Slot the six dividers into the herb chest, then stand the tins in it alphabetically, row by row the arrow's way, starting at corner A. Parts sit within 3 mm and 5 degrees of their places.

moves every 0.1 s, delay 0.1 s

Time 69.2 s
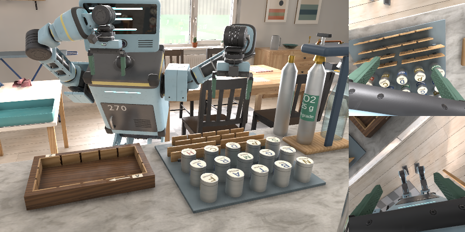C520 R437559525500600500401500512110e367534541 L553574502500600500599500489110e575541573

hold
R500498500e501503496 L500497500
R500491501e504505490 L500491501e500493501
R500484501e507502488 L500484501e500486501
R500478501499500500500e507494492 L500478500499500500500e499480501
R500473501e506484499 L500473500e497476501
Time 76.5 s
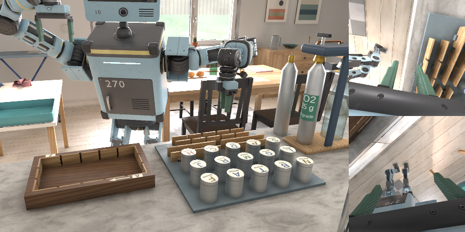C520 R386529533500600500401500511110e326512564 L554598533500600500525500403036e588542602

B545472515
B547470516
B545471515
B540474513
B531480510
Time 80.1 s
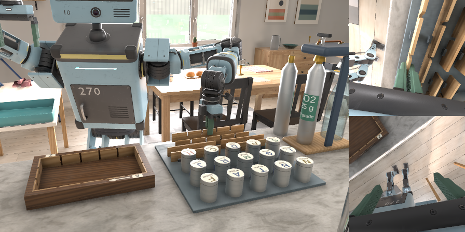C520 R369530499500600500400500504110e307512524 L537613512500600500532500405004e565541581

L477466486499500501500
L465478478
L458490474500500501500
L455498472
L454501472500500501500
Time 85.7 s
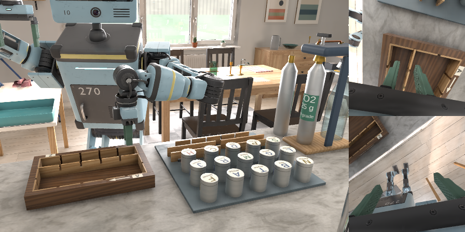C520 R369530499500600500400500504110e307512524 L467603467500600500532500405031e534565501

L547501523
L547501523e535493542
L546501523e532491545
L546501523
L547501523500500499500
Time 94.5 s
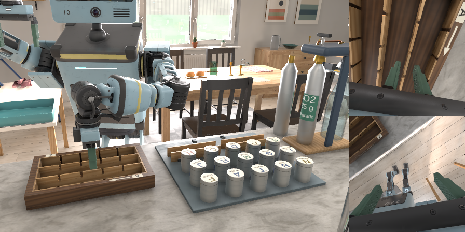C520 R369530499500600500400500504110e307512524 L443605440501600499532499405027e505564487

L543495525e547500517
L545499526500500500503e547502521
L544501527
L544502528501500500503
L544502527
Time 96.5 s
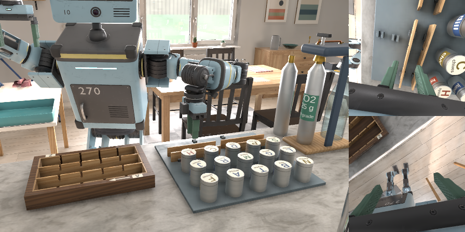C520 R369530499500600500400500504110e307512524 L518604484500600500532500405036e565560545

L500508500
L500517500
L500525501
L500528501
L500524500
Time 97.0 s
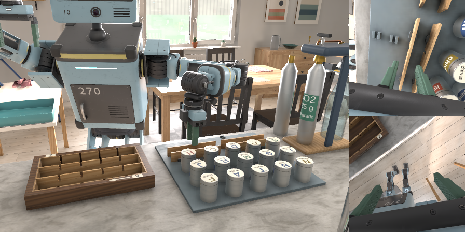C520 R369530499500600500400500504110e307512524 L518614484500600500532500405036e565562546

L499516500
L499508500
hold
hold
L500500500500500500464
hold
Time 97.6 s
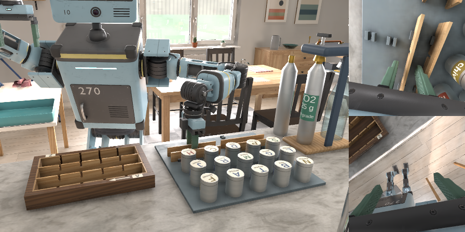C520 R369530499500600500400500504110e307512524 L518619484500600500532500405036e565563545

hold
hold
hold
hold
L500498500
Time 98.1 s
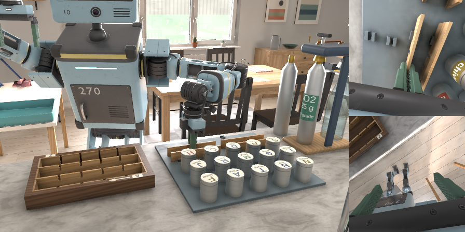C520 R369530499500600500400500504110e307512524 L518619484500600500532500405004e565563545

L500491500
L500482500500501500500
L498469499500507500500
L495460497500514501500e499491493
L487461494500518501500
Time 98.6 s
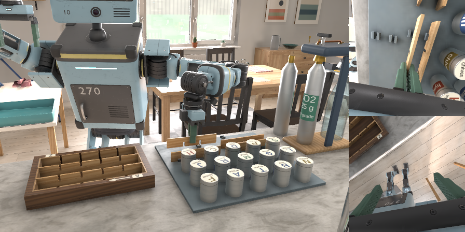C520 R369530499500600500400500504110e307512524 L518608484500600500525500403004e565561545

L479468491501519501500
L469479486501519501500
L462488481501519501500
L455495478500519501500
L451499477500519501500e472503453
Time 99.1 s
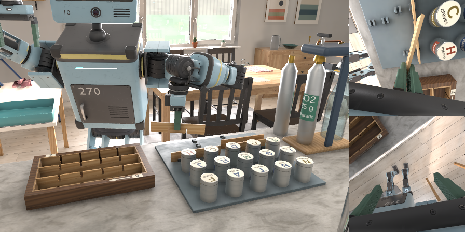C520 R369530499500600500400500504110e307512524 L502595477498600502489502401004e559560529

L450501476500518501500e468502455
L450501476500518501500e466497458
L450501476500519501500e465492462
L450502477500519501500e461494464
L450500477500518501500e458497467
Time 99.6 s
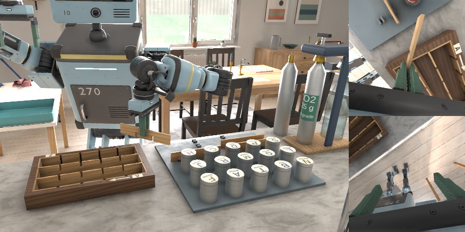C520 R369530499500600500400500504110e307512524 L475596464498600504455502411004e540560506

L450501477500518502500e456499470
L450501477500519502500
L450501476500519501500
L450502476500519501500
L451504477500519501500
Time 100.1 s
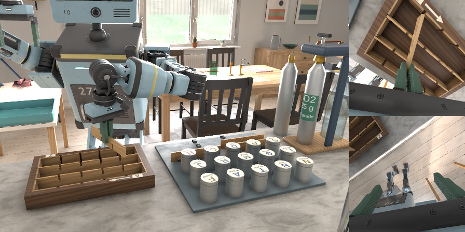C520 R369530499500600500400500504110e307512524 L447596452498600506427502432004e515559490

L452507477499518501500
L452510477499518502500
L457512479500517502500
L464513483500515501500
L475510487499510501500
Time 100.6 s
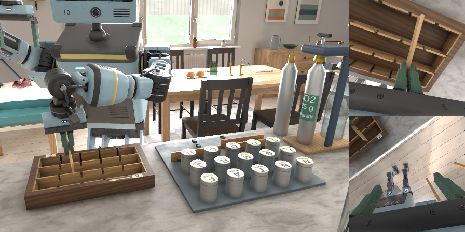C520 R369530499500600500400500504110e307512524 L422601441498600508408501461004e485559484

L485507492499506501500
L495503496
L499501499
hold
hold
L500505500
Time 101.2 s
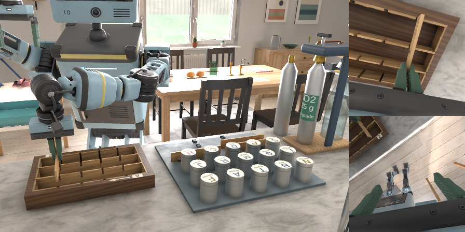C520 R369530499500600500400500504110e307512524 L416603438498600507405500468004e474559485

L500510500e501502500
L501513500e501504499
L501512500e501504499
L500510499
L500505498
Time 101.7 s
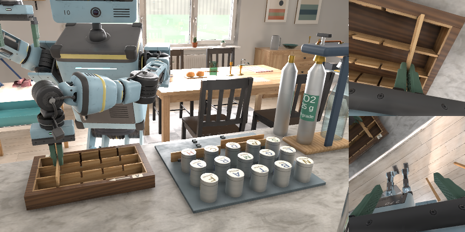C520 R369530499500600500400500504110e307512524 L416609438498600507405500468004e475561485

L501507498
L501511499499500499500
L501515500496500498500
L500516501493500498500
L500515501495500498500
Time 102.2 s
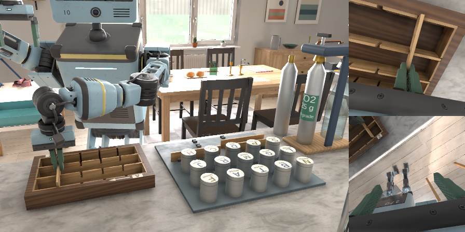C520 R369530499500600500400500504110e307512524 L416613438499600504405501468004e475563485

L500513501
L500508500
hold
hold
hold
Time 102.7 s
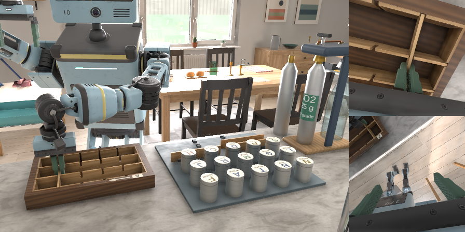C520 R369530499500600500400500504110e307512524 L416618438501600499405501468004e477565485

L500501500500500500516
L500499500
L500491500
L500481500500499500500
L503471501500493500500
L508465503500486500505
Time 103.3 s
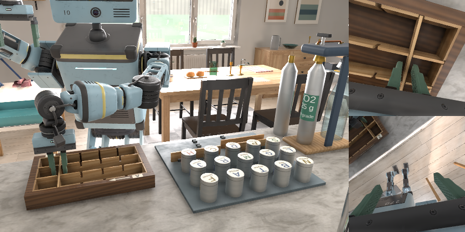C520 R369530499500600500400500504110e307512524 L416614438501600499405501468020e477564485

L520471507500483500500
L533484512500482500503e539494500
L543494515500481500500e549499503
L547498516501481500500e552503507
L548501518501481500500e551505510
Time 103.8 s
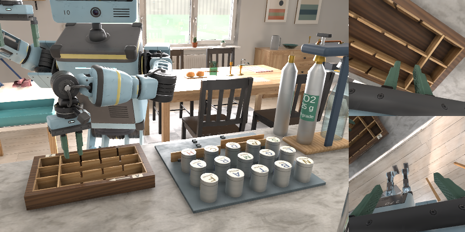C520 R369530499500600500400500504110e307512524 L429602442501600499420500440028e493559485

L549501518501481500505
L549501518500481500500
L549502518501481500503
L549501517501481500500
L548501517501481500500
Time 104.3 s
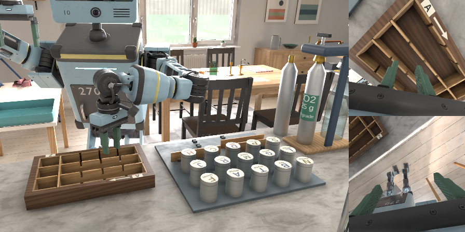C520 R369530499500600500400500504110e307512524 L459603453500600500450500414036e525562495

L548501518500481500500e541498528
L548501518500481499500
L549500517501481499500
L548501517501482500500
L548501518500482500500
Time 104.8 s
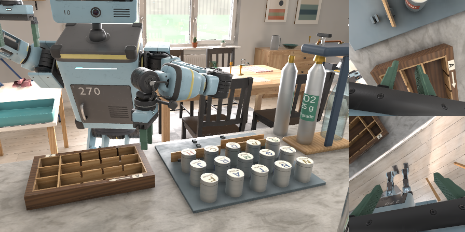C520 R369530499500600500400500504110e307512524 L485603462500600500484500401036e546562511

L548501518500481500500
L548501517501481500500
L548501517501481500500
L543500516500483500500
L537500514500486500500
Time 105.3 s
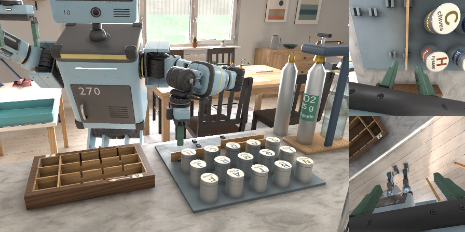C520 R369530499500600500400500504110e307512524 L511604471500600500519500402036e560561532

L526501509500490499500
L516501505500494499500
L507500502
L502500501500499500500
L500500500
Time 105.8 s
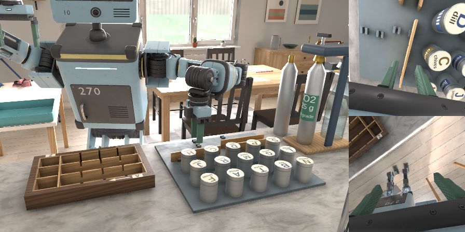C520 R369530499500600500400500504110e307512524 L522604475500600500532500405036e563560539

hold
L500501500
L500508500
L499517500
L499525500501501500500e500502500
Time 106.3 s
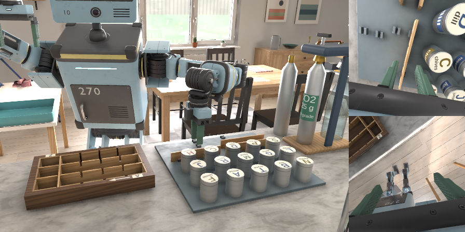C520 R369530499500600500400500504110e307512524 L521608475500600500532500405036e563561539

L500529500
L500524500
L500516500
L500508500
hold
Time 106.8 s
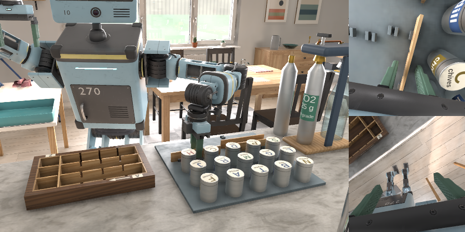C520 R369530499500600500400500504110e307512524 L522618475500600501531501405036e563562539

hold
L500499500500500501464
hold
hold
hold
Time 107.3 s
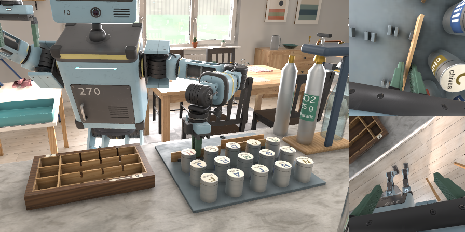C520 R369530499500600500400500504110e307512524 L521618475499600501531501405005e563562540

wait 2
L500499500
L500492500
L500482500500501500500
L498470499500507500500
L496463499500513500500
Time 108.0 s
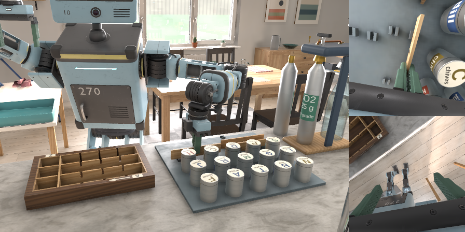C520 R369530499500600500400500504110e307512524 L521615475499600501531501405004e563562539

L490463496500517500500
L484469494501519501500
L476477491501519501500
L470484488500519501500e487496472
L463492486500519501500e484497469
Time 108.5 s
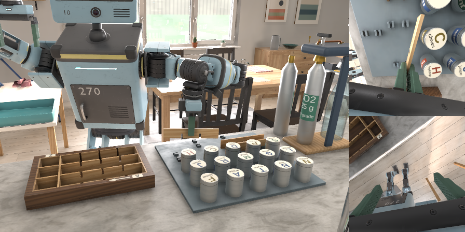C520 R369530499500600500400500504110e307512524 L513596472499600502497502400004e558559529

L458497485501519501500e479500464
L455501484501519501500e476502463
L454502483500518501500e473502464
L454500482499518501500e471501466
L454500483500519501500e468500467
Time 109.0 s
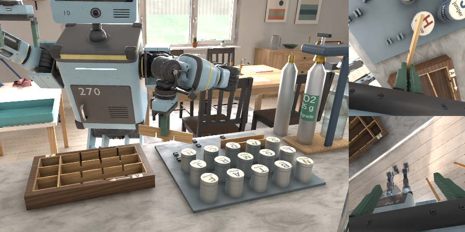C520 R369530499500600500400500504110e307512524 L492595464498600503465503406004e548559513

L454501484500519501500
L454501483500519501500
L455502483500519501500
L455502483500518501500
L455503484500518502500
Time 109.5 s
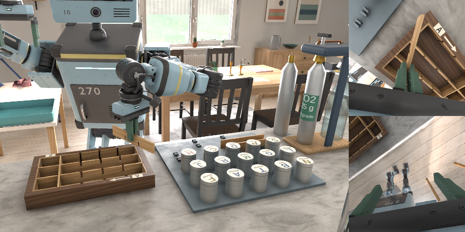C520 R369530499500600500400500504110e307512524 L464596454498600505431502427004e524559494

L455505484500519502500
L456508484500519501500e458498483
L457510484500518501500e458499486
L461511486500517501500e460500489
L467511488500515501500
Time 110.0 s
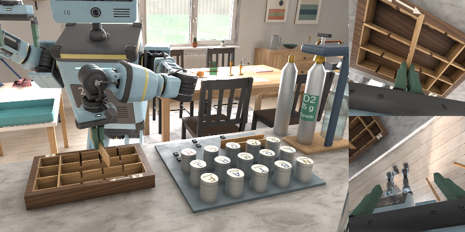C520 R369530499500600500400500504110e307512524 L442599447498600507412502452004e505559487

L477508491499510501500
L486506495499506501500
L494503498
hold
hold
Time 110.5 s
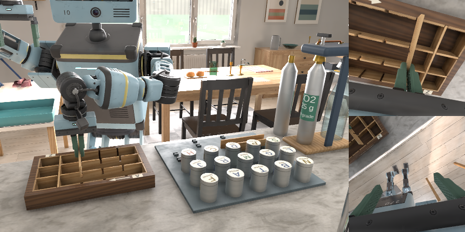C520 R369530499500600500400500504110e307512524 L431603443498600506405501468004e493560485

L500506501
L499512501
L500514501
L500511500
L501508498
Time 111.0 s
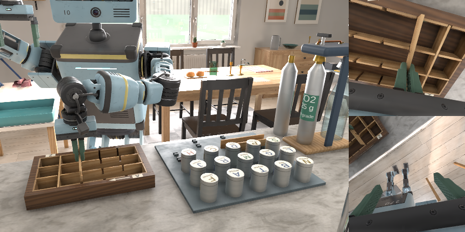C520 R369530499500600500400500504110e307512524 L431607443498600506405501468004e493562485

L501506497
L500507499
L500510499499500499500
L500514500496500498500
L500515501493500498500
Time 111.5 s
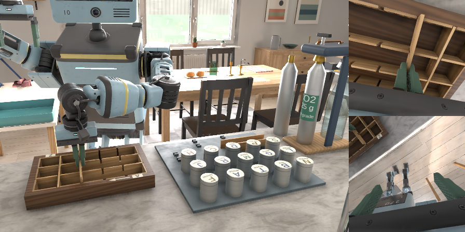C520 R369530499500600500400500504110e307512524 L431612443499600506405501468004e493565485

L500516501495500499500
L500513501
L500508501
hold
hold
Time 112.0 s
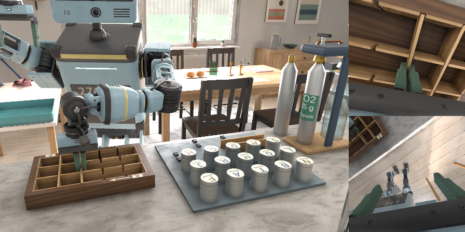C520 R369530499500600500400500504110e307512524 L431618443500600500405500468004e495568485

L500501500500500499516
L500499500
L500491500
L501481500500499500500
L506468502500493500500e506482499
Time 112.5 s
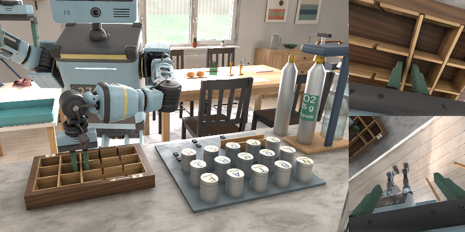C520 R369530499500600500400500504110e307512524 L431616443501600500405501468020e494567485

L513462506500487500505e515479501
L528471512500484500500
L543487518500483500500
L551497521500483500500
L552499522500484500504
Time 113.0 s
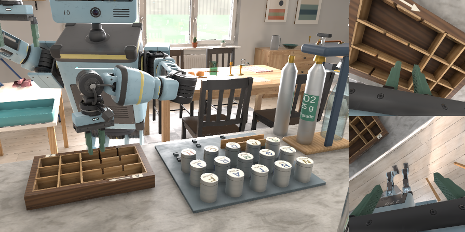C520 R369530499500600500400500504110e307512524 L448603450501600499419500442025e513562489

L551500523501485500500e548501523
L550501523501485500500e547501527
L551501523500484500500e546500531
L552501523500484500505
L551501522501484500500
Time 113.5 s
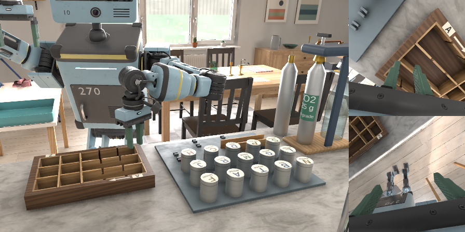C520 R369530499500600500400500504110e307512524 L473603461501600499437500422034e534562501

L551501522501485500500
L551501522501485499500
L551501523501484499500
L551500523500484500500
L551500522500485500500
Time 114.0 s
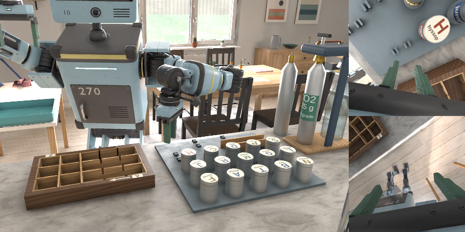C520 R369530499500600500400500504110e307512524 L504603474500600500465500406034e558561528

L551500522500485500500
L550501522500484500500
L550501522501484500500
L551501522501484500500
L551500522500484499500
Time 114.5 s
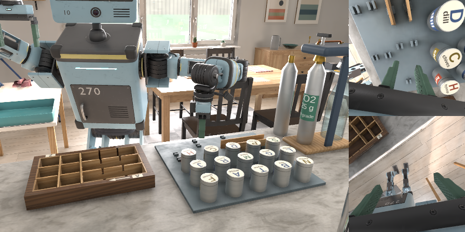C520 R369530499500600500400500504110e307512524 L529604485500600500492500400034e566558549

L551500522500485499500
L551500522500485500500e502494538
L550500522500485500500
L545500520500486500500
L539501517500488499500
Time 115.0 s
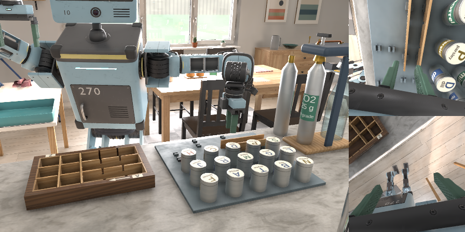C520 R369530499500600500400500504110e307512524 L559604498500600500523500403034e568553574

L528500512500491499500
L517500508500495500500
L508500503500498500500
hold
hold
